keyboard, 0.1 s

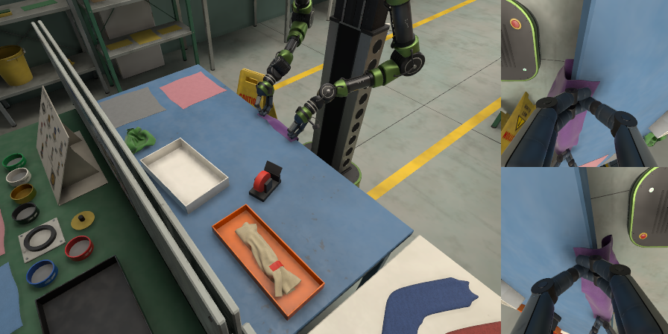R 29 930 1263, -14 91 -39, 82 33 46, 0, tips 0 -2 143, 12 -3 143, -12 1 145. L 154 929 1090, -42 91 -3, -67 -34 -66, 0, tips 0 1 142, 12 1 143, -12 -1 145. Base. Camera 944, -2 72 69, 100 3 0

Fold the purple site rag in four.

-
